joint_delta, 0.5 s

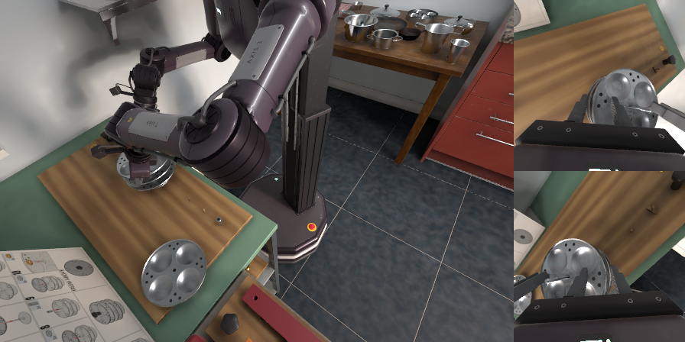R joints -4 21 -16 115 -45 -67 -90, 468 -124 928, 49 15 -86, -26 -92 -31, 42. L joints 68 38 -96 100 -40 -25 -52, 508 25 928, 36 -37 -86, -22 -92 31, 42. Torso joints 842. Base. Camera 356 617 1460, -23 -59 -77, -88 46 -9

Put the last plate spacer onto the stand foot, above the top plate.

R567457555460379472474500 L516563490592458424589496 B500500500
